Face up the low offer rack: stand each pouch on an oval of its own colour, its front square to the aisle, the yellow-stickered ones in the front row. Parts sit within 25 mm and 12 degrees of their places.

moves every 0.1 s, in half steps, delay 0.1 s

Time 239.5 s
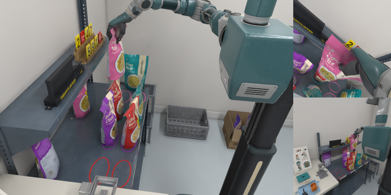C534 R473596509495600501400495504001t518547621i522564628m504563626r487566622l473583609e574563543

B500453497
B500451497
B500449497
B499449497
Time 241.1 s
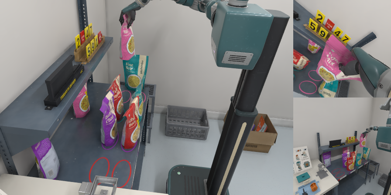C534 R481596568495600501400495506001t517547621i522564628m504563626r487566622l473583609e582563601

hold
hold
R503498499
R502498497
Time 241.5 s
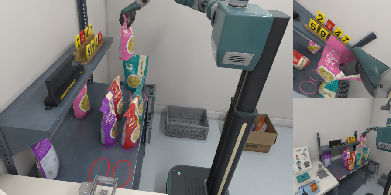C534 R481596568495600501400495506001t517547621i522564628m504563626r487566622l473583609e583563601

hold
hold
hold
hold
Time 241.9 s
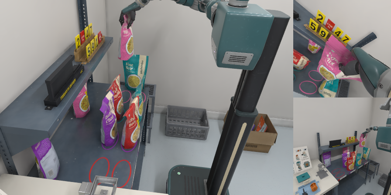C534 R481596568495600501400495506001t517547621i522564628m504563626r487566622l473583609e583563601

hold
hold
hold
hold
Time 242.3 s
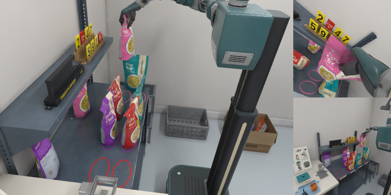C534 R481596568495600501400495506001t517547621i522564628m504563626r487566622l473583609e583563601

hold
hold
hold
hold
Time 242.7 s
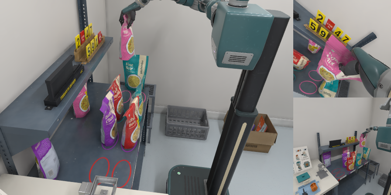C534 R481596568495600501400495506001t517547621i522564628m504563626r487566622l473583609e583563601

hold
hold
hold
hold
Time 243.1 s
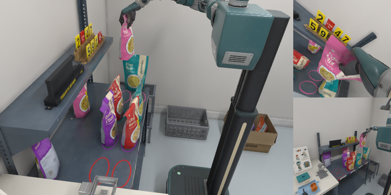C534 R481596568495600501400495506001t517547621i522564628m504563626r487566622l473583609e583563601

hold
hold
hold
hold
